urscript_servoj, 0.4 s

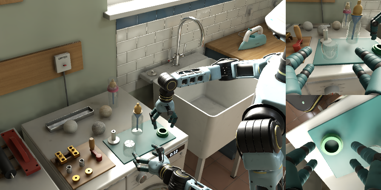R joints 59 28 -72 88 64 -89 14, 488 -96 923, 0 5 -100, 75 66 3, 62, tips 19 -39 131, 19 39 131, -19 40 131, -19 -39 131. L joints -28 12 -7 116 -110 19 -154, 459 131 932, 86 -46 -20, -47 -88 1, 75, tips 19 46 131, 19 -46 131, -19 -46 131, -19 46 131. Torso joints 787. Base. Camera 67 909 1785, 39 -74 -55, -87 -49 3
servoj([1.0220, 0.4912, -1.2499, 1.5409, 1.1131, -1.5525, 0.2493]) # right
rq_move(114) # right
set_thumb([0.019, -0.039, 0.131]) # right
set_index([0.019, 0.039, 0.131]) # right
set_middle([-0.019, 0.040, 0.131]) # right
set_ring([-0.019, -0.039, 0.131]) # right
servoj([-0.4807, 0.2092, -0.1238, 2.0195, -1.9283, 0.3256, -2.6926]) # left
rq_move(83) # left
set_thumb([0.019, 0.046, 0.131]) # left
set_index([0.019, -0.046, 0.131]) # left
set_middle([-0.019, -0.046, 0.131]) # left
set_ring([-0.019, 0.046, 0.131]) # left
set_torso([0.787])
set_base([0.000, 0.000, 0.0000])

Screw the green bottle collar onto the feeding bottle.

servoj([1.0478, 0.4795, -1.3039, 1.5264, 1.1164, -1.5511, 0.2140]) # right
rq_move(112) # right
set_middle([-0.019, 0.039, 0.131]) # right
servoj([-0.4806, 0.2099, -0.1239, 2.0197, -1.9272, 0.3255, -2.6931]) # left
rq_move(82) # left
set_index([0.019, -0.047, 0.131]) # left
set_middle([-0.019, -0.047, 0.131]) # left
set_ring([-0.019, 0.047, 0.131]) # left
